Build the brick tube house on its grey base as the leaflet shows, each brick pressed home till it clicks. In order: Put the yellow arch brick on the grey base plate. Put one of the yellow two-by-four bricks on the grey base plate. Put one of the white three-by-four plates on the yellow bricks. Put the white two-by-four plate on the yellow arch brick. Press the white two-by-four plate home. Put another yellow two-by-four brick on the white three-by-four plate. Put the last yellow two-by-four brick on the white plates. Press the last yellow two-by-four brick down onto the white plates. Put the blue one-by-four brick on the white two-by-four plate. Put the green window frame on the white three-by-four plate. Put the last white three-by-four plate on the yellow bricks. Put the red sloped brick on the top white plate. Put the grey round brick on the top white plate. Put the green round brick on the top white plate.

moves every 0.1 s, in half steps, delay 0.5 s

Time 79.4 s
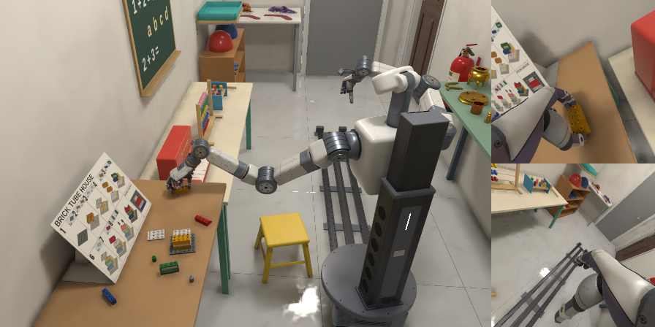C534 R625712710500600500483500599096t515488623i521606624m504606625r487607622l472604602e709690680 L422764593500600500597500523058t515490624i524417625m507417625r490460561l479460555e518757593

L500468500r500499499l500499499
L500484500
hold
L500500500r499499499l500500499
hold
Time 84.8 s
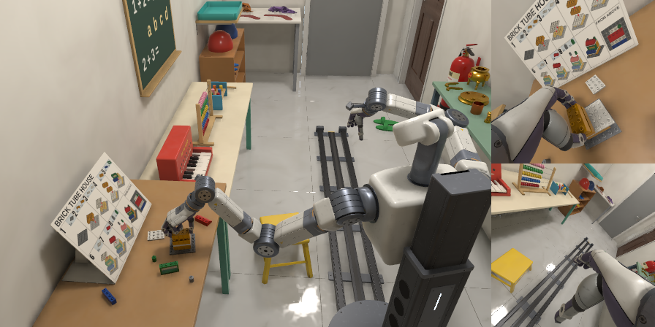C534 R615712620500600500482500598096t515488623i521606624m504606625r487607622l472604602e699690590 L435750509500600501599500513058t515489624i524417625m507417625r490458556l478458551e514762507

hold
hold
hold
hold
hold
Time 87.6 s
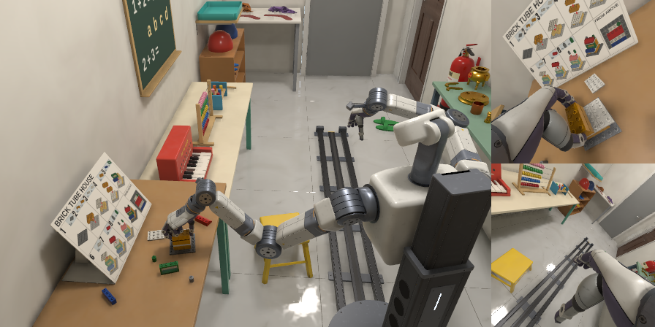C534 R615712620500600500482500598096t515488623i521606624m504606625r487607622l472604602e699690590 L435753509499600501599501512058t516490624i524417625m506417625r490457556l478458551e516764507

L500496500t500505500i500495500m500494500r500503504l500501503
L500490500i500499500m500499500r500500505l501502506
L500480500t499499500r500500504l500501503
L500468500r500500502l500500503
L500462500r500500502l501500502
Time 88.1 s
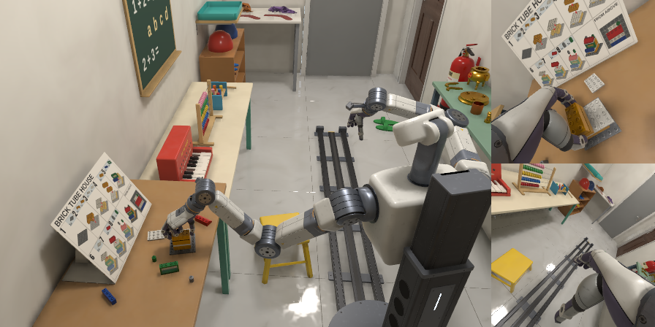C534 R615712620500600500482500598096t515488623i521606624m504606625r487607622l472604602e699690590 L435753509500600501599500512067t516494624i524412626m506413625r490457556l478459551e516764507

L500466500r500500502l501500502
L500474500r500500502
L500486500r500500502l500500501
hold
L500500500r500501501
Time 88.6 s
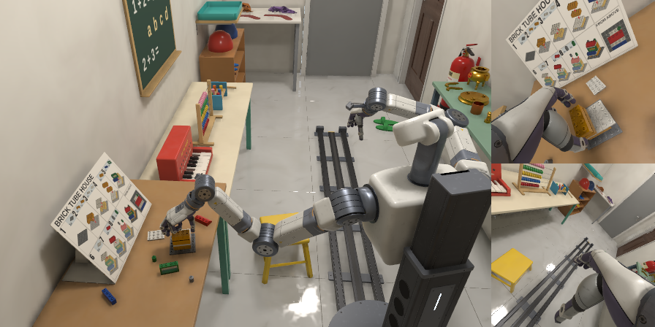C534 R615712620500600500482500598096t515488623i521606624m504606625r487607622l472604602e699690590 L435748509500600501599500512073t515497624i524409626m506410625r490459562l478460557e514761507

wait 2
Lt500501500i499498500m500506499
Lt500506500i496493500m499525490
Lt500511499i494489499m499539473
Lt500512499i493488498m500535458
Lt500509499m502519467
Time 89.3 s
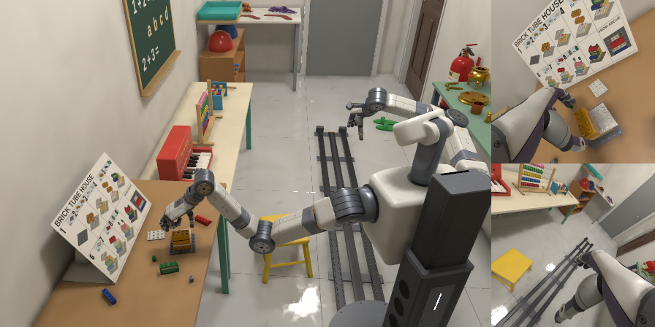C534 R615712620500600500482500598096t515488623i521606624m504606625r487607622l472604602e699690590 L435743509500600501599500512073t515497624i524409626m506410625r490460566l478461559e511758507

hold
Lm500502493
Lm500501494
L500500500500502500500t500490502i500506502
L500500503501512501500t500486502i500512502
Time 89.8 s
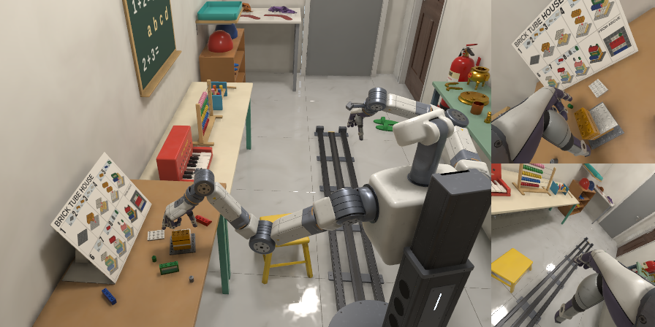C534 R615712620500600500482500598096t515488623i521606624m504606625r487607622l472604602e699690590 L435743509500600501599500512071t515510624i516395624m506453588r490460566l478461559e511758507

L499500507501526501500t500493501i500512501
L499502510501544501500t500497500i500504500
L499502513500556503500t500498499i500503499
L499500516500560503500i500502500
L499500516501562501500t500500499i500501500
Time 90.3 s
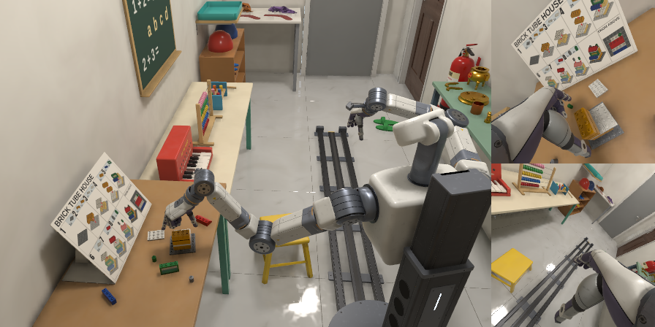C534 R615712620500600500482500598096t515488623i521606624m504606625r487607622l472604602e699690590 L435743509500600501599500511064t515506624i515398625m506457575r490460566l478461559e511758507

L499502513501562501500t500499500i499500500
L499502513501562501500
L497500514501562501500i500501500
L499500516501562501500
L499502516503560503500
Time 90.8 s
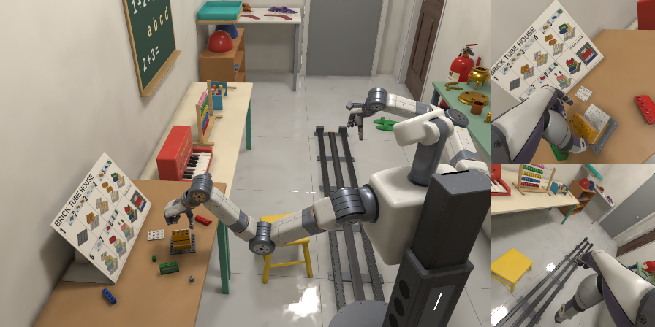C534 R615712620500600500482500598096t515488623i521606624m504606625r487607622l472604602e699690590 L435743512499600502594502467051t515499624i515408625m506457574r490460566l478461559e510757505

L499502516503560503500
L500502514501562501500e478472465
L499500513501558501500e477470449
L499506510501546501500e482476458
L499510507501532501500e490484476
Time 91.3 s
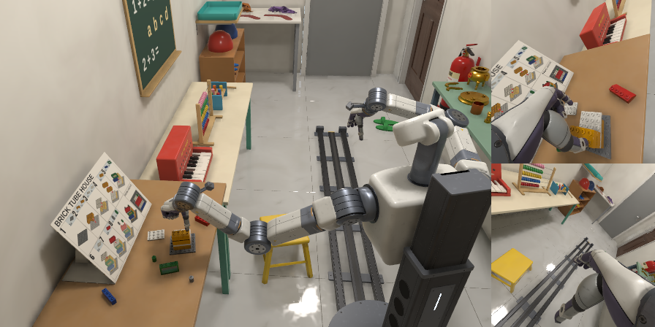C534 R615712620500600500482500598096t515488623i521606624m504606625r487607622l472604602e699690590 L435744516499600503562503422050t515498624i515409625m506457574r490460566l478461559e505752502

L499514504500518500500e497494483
L499512501500508500500e500502486
L500512500e504508484
L500512500e504508487
L500514500e505508489
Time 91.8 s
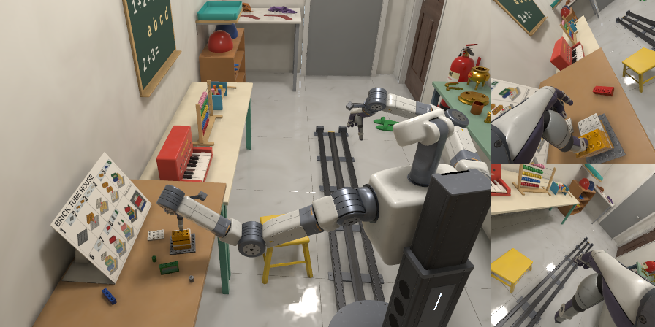C534 R615712620500600500482500598096t515488623i521606624m504606625r487607622l472604602e699690590 L434744519499600505518505402050t515498624i515409625m506457574r490460566l478461559e500745493

L500516500e505510489
L500520500e507512487
L499526501e508514486
L499528501t501497501e508514486
L497532500t501496501e510516487
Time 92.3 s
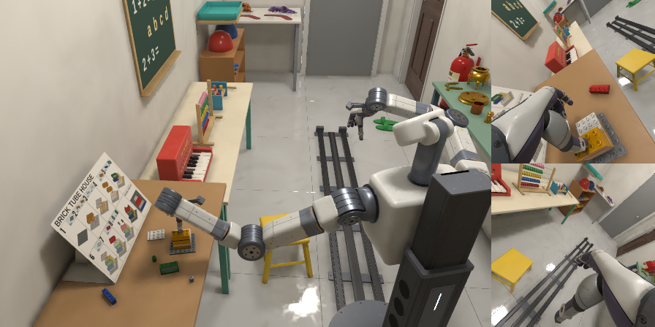C534 R615712620500600500482500598096t515488623i521606624m504606625r487607622l472604602e699690590 L434748520499600505512505401051t515498624i515409625m506457574r490460566l478461559e500745489

L497534500
Lt502495501
hold
Lt503495501
Lt503495501
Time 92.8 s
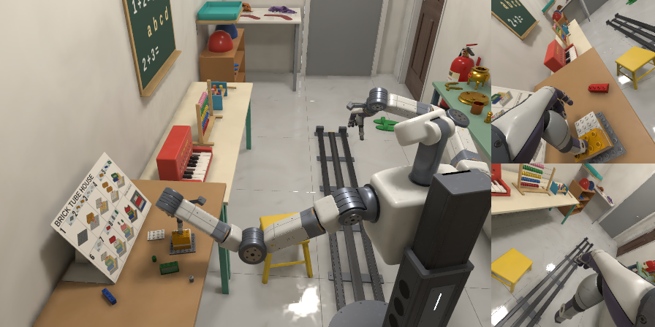C534 R616712620500600500482500598096t515488623i521606624m504606625r487607622l472604602e699690590 L435748520498600503512503401053t514500624i515409625m506457574r490460566l478461559e500746485

Lt503494501
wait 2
L496526501t504494501
L496520501t504493501e507512493
L497514503e505508486
L499508501e505506486
L499502501e504504490
L500498503t503493501e501502490
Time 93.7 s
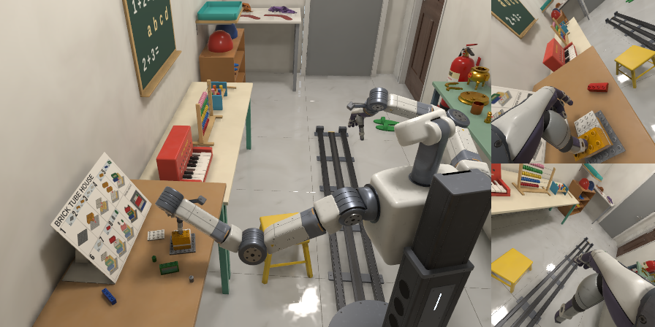C534 R616712620500600500482500598096t515488623i521606624m504606625r487607622l472604602e699690590 L435749519499600502512502401051t514499624i515409625m506457574r490460566l478461559e500746484

L500488503t502494501e498494487
L500480503e496488487
L496480507t498502500e497486492
L495492511t497505499e496488493
L496502510t498505499e498494490
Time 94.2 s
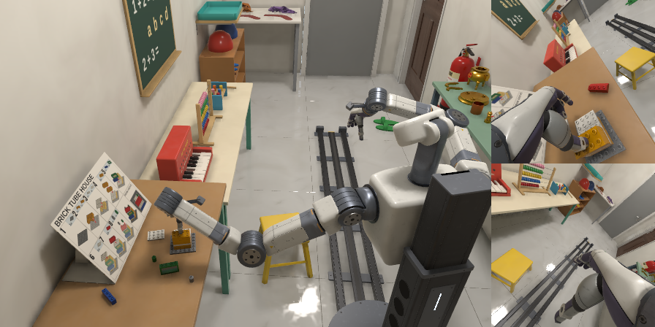C534 R615712620500600500482500598096t515488623i521606624m504606625r487607622l472604602e699690590 L434748520500600503512503401048t517496625i515409625m506457574r490460566l478461559e500745481

L499508504e501500487
L500510500
L500510500
L500514500
L500516500
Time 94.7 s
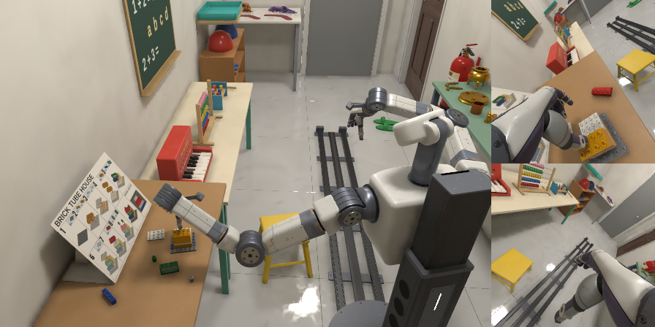C534 R615712620500600500482500598096t515488623i521606624m504606625r487607622l472604602e699690590 L434745522500600505512505401048t516495625i515409625m506457574r490460566l478461559e499742478

L500516500
L500516500
L500520500t499500500
L499524499t499500500
L497522500
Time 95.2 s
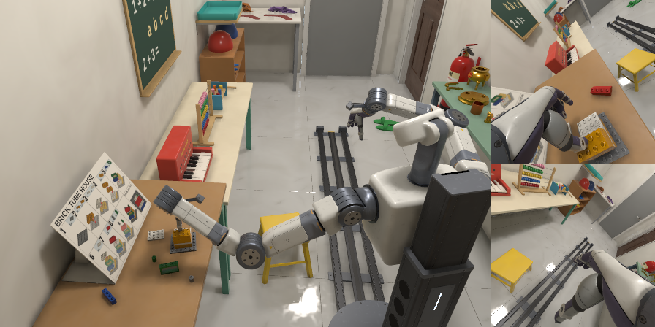C534 R615712620500600500482500598096t515488623i521606624m504606625r487607622l472604602e699690590 L434748522500600505512505401049t515497624i515409625m506457574r490460566l478461559e499742477

hold
hold
hold
hold
L497526500t498499501
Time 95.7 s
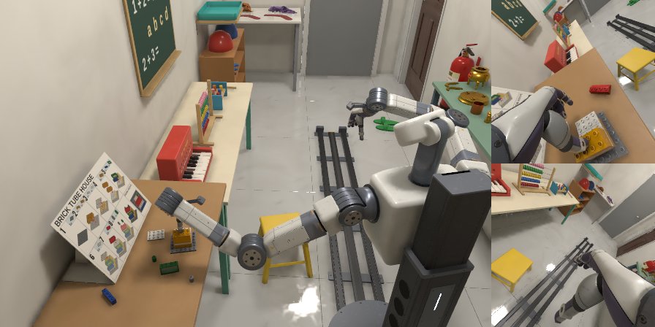C534 R615712620500600500482500598096t515488623i521606624m504606625r487607622l472604602e699690590 L434749522499600504512504401050t516498624i515409625m506457574r490460566l478461559e500744477

L497528500
hold
L496530499t499498500
hold
Lt499496500
hold
Lt499496501
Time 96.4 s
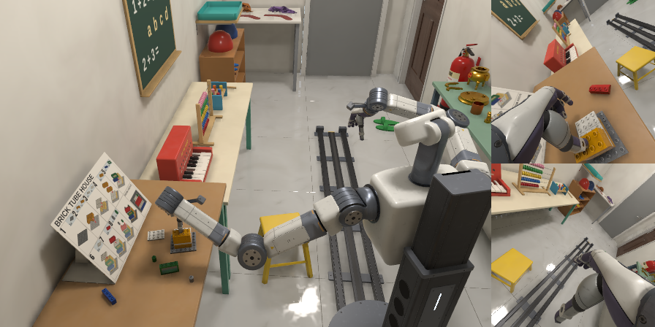C534 R616712620500600500482500598096t515488623i521606624m504606625r487607622l472604602e699690590 L434749522499600503512503401051t515499624i515409625m506457574r490460566l478461559e500744477

Lt498495501
hold
L494526500
L494520500t498495501
L497512500t498494501
L497504500
L496498501
L497488503
L500478503
L502476507t501501500
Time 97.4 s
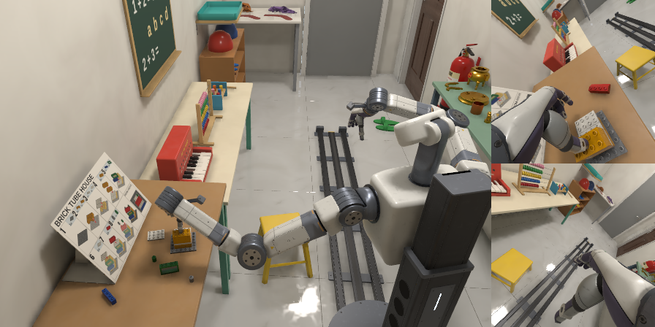C534 R615712620500600500482500598096t515488623i521606624m504606625r487607622l472604602e699690590 L434749522499600503512503401051t515499624i515409625m506457574r490460566l478461559e500743476

L502484510501498501500t501503499
L503496508t501504499
L501506504
L500510500
L500512500
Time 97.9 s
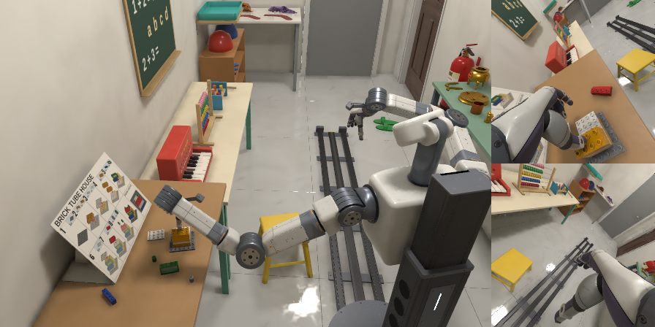C534 R615712620500600500482500598096t515488623i521606624m504606625r487607622l472604602e699690590 L434746522500600505512505401046t513494625i515409625m506457574r490460566l478461559e499742477

L500514500
L500516500
L500518500
L500516500
L500520500
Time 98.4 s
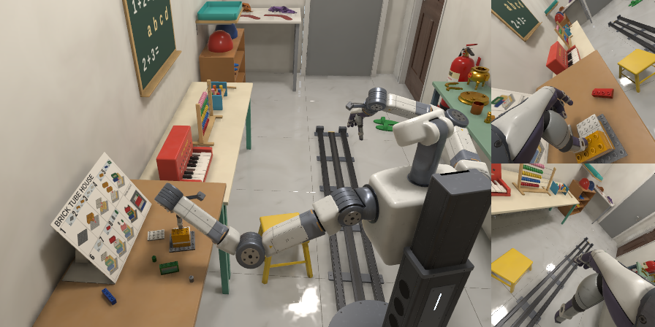C534 R615712620500600500482500598096t515488623i521606624m504606625r487607622l472604602e699690590 L434746523499600505513505401050t514498624i515409625m506457574r490460566l478461559e499742477

L497524500t502499501
L497524500
Lt504497501
Lt505497501
hold
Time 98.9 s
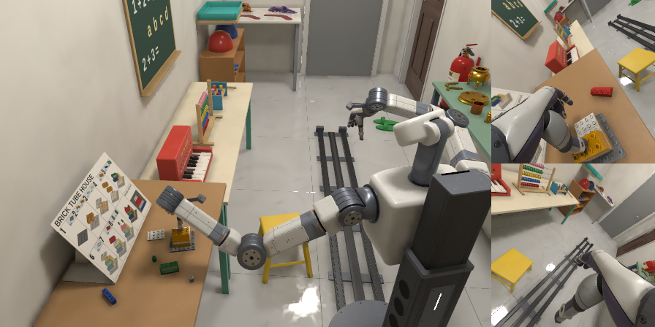C534 R615712620500600500482500598096t515488623i521606624m504606625r487607622l472604602e699690590 L434749524499600505513505401051t513498624i515409625m506457574r490460566l478461559e500744477

Lt506496501
Lt506496501
Lt507496501
hold
Lt508495501
L501524501
L501528501
Lt509494501
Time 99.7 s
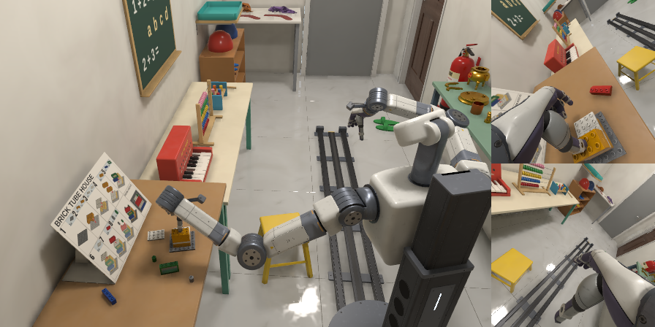C534 R615712620500600500482500598096t515488623i521606624m504606625r487607622l472604602e699690590 L434749523498600503513504401052t513499624i515409625m506457574r490460566l478461559e500744477

L499528501
Lt510494502
Lt510494502
Lt511494501
Lt511494501
hold
Lt511494501
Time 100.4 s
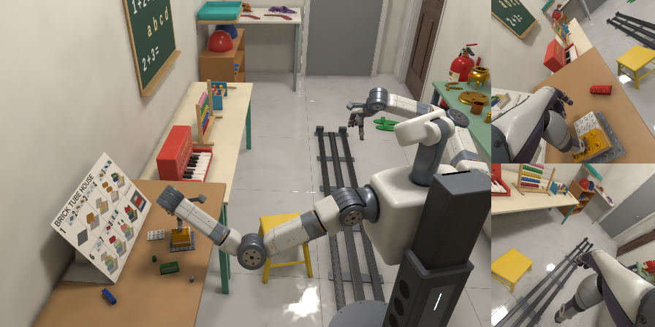C534 R615712620500600500482500598096t515488623i521606624m504606625r487607622l472604602e699690590 L434749523498600503512503401051t513499624i515409625m506457574r490460566l478461559e500744477

Lt512493501
L500520503
L500512503
L500504503t511493500
L501498501
L500488503t503496500
L499478501t499500500
L494476506t494503500
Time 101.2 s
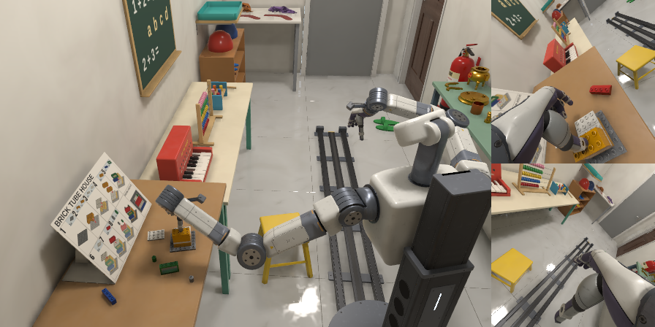C534 R615712620500600500482500598096t515488623i521606624m504606625r487607622l472604602e699690590 L434749523498600503512503401050t517498625i515409625m506457574r490460566l478461559e500743477

L492484509t491505500
L493496507t493505500
L497506503t496503500
L500512500
L500512500
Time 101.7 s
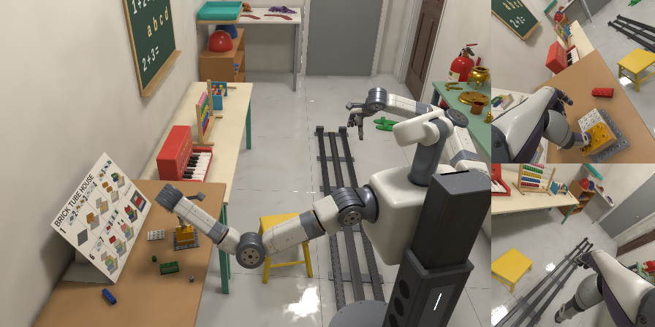C534 R615712620500600500482500598096t515488623i521606624m504606625r487607622l472604602e699690590 L434746524499600505513505401044t524492625i515409625m506457574r490460566l478461559e499743477

L500514500
L500516500
L500516500
L500516500
L500518500
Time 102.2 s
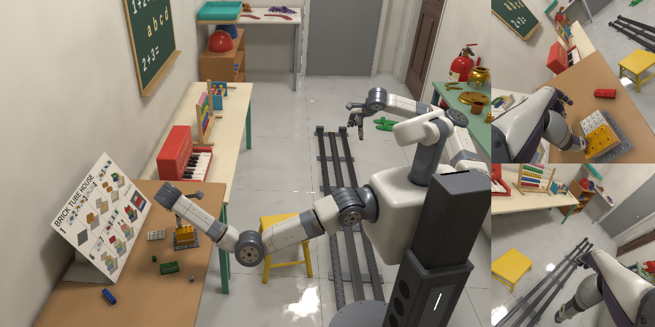C534 R615712620500600500482500598096t515488623i521606624m504606625r487607622l472604602e699690590 L433746525499600505513505401050t516497625i515409625m506457574r490460566l478461559e498741478

L500520500t501499500
L499522501
Lt502498500
hold
hold
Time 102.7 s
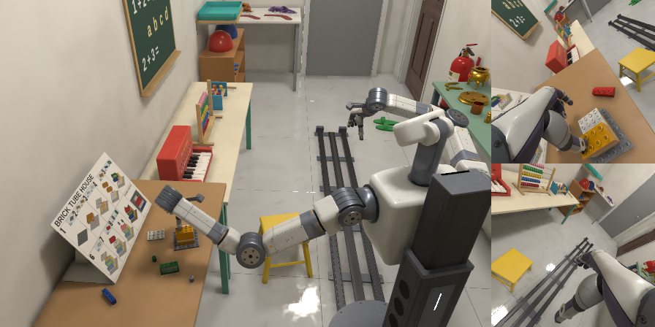C534 R615712620500600500482500598096t515488623i521606624m504606625r487607622l472604602e699690590 L433749525499600505513505401051t514499625i515409625m506457574r490460566l478461559e499743478

L500520500t502497500
hold
Lt503496501
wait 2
L499524501t504496501
L499528501
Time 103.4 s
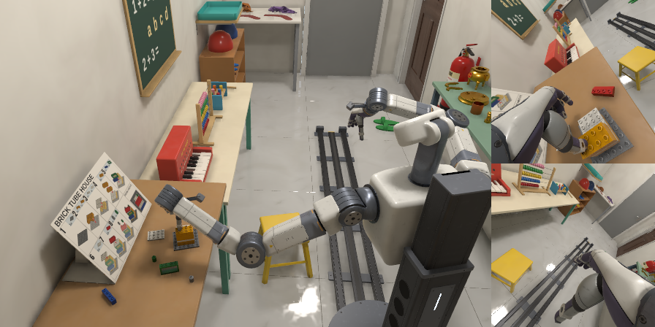C534 R615712620500600500482500598096t515488623i521606624m504606625r487607622l472604602e699690590 L433749525498600503513504401051t514499624i515409625m506457574r490460566l478461559e499743478

hold
Lt505495501
hold
hold
L497528500506500497500t505494501
Lt506494501
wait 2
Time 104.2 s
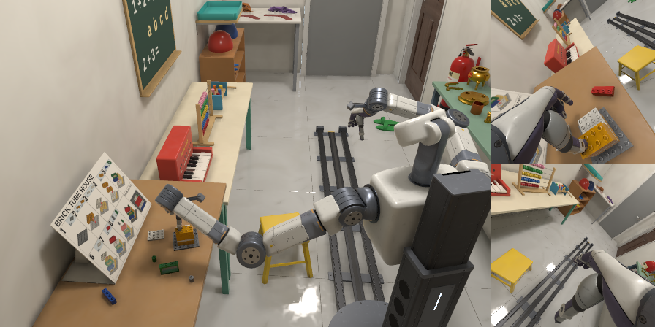C534 R615712620500600500482500598096t515488623i521606624m504606625r487607622l472604602e699690590 L433749525498600503513503401051t514499624i515409625m506457574r490460566l478461559e499743478

L499532501
L499536501t506494502
L500540500t506493502
L499544501
L499546501
Lt507493501
L497546500
hold
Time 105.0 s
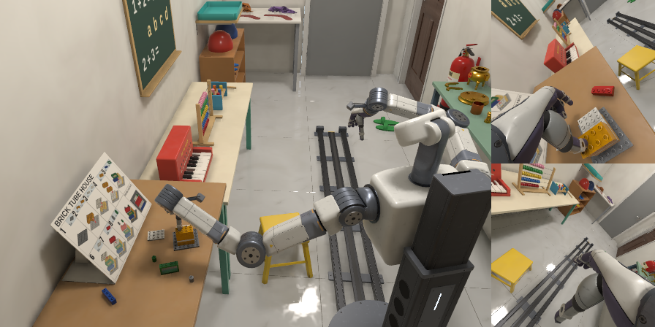C534 R616712620500600500482500598096t515488623i521606624m504606625r487607622l472604602e699690590 L433749525498600503512503401051t514499624i515409625m506457574r490460566l478461559e499742478

Lt508493501
hold
Lt508493500
Lt509493500
hold
L499536501
L499526501
L499518501
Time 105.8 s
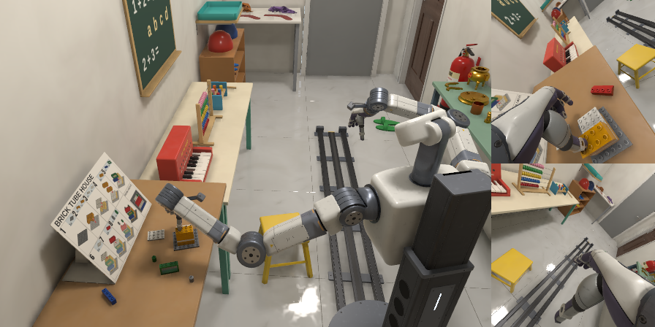C534 R616712620500600500482500598096t515488623i521606624m504606625r487607622l472604602e699690590 L433749525498600501512502401050t514498625i515409625m506457574r490460566l478461559e499742478

L499510501t509492502
L500502503
L500494503
L501482501504496499500t503496500
L501470499503490500500t499500500
